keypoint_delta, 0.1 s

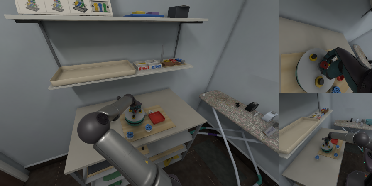R -40 624 632, 0 100 -2, 41 2 91, 20, tips 17 30 124, 24 65 125, 5 65 124, -10 42 57, -22 41 52. Base. Camera 741, 0 57 82, 100 0 0

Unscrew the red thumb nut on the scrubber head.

R500501499519500513485499490t500524491i498489497m500489495r500501500l500500500
